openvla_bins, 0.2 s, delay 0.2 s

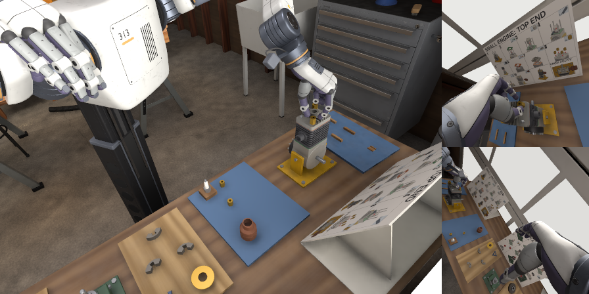R -220 -96 402, 11 74 66, 91 20 -37, 96, tips 15 -12 123, 21 106 124, 4 106 125, -13 107 122, -28 104 102. L 237 -85 720, 10 74 66, -88 -25 41, 8, tips 16 -30 124, 15 -63 125, 7 -43 67, -10 -40 59, -22 -40 54. Base. Camera 668, -10 -74 -67

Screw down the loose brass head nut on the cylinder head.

128 128 128 128 128 128 255 128 128 128 128 128 128 128 128 128 128 128 128 128 128 128 128 129 129 119 66 72 25 128 128 128 128 128 128 129 128 129 128 128 129 128 128 129 128 128 128
